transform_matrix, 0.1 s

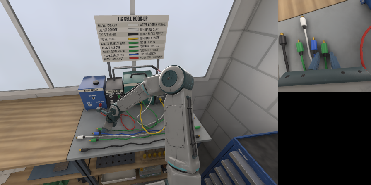R 501 274 16, 13 49 -86, 96 -27 -1, 30. Base. Head -11 37. Camera 9 134 653, 79 -15 -60, -18 -98 0
matrix: 0.239 0.963 0.126 0.501 0.830 -0.270 0.488 0.274 0.504 -0.013 -0.864 0.016; gripper: 0.030
base: 0.000 0.000 0.000
head: -0.185 0.641

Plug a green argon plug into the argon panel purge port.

matrix: 0.240 0.963 0.125 0.504 0.830 -0.270 0.489 0.284 0.504 -0.014 -0.864 0.016
